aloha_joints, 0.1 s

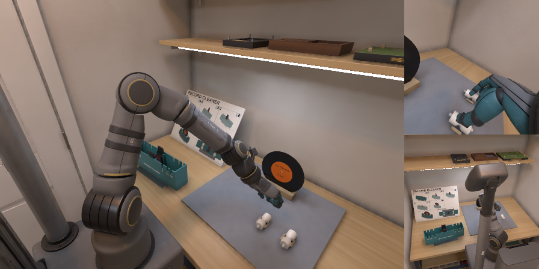R joints -36 27 -53 121 -36 21 119, 472 -174 111, 34 1 -94, 1 -100 0, 28, tips 13 11 105, 13 67 106, 5 36 62. Torso joints 572. Base. Camera -15 -379 627, 59 64 -49, 74 -68 0
[-0.625, 0.465, -0.917, 2.111, -0.637, 0.367, 2.080, 0.35, 0.013, 0.011, 0.105, 0.013, 0.067, 0.106, 0.005, 0.036, 0.062, 0.572, 0.000, 0.000, 0.000]

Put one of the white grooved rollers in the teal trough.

[-0.602, 0.601, -0.887, 2.111, -0.606, 0.267, 2.142, 0.35, 0.013, 0.011, 0.105, 0.013, 0.067, 0.106, 0.005, 0.036, 0.062, 0.572, 0.000, 0.000, 0.000]
